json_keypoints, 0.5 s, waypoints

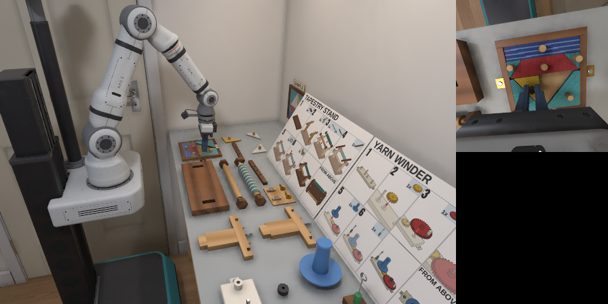R 437 118 27, -10 1 -100, 9 100 0, 10. Base. Camera 217 -1078 638, 23 86 -46, 96 -27 -1
{"arm": {"points": [448.0, 116.1, 146.0, 435.2, 102.4, 26.5, 437.9, 132.6, 26.6]}, "base": [0.0, 0.0, 0.000]}

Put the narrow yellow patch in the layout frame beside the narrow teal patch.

{"arm": {"points": [449.2, 116.3, 144.5, 434.4, 94.3, 25.2, 438.7, 140.6, 25.2]}, "base": [0.2, 0.0, 0.000]}
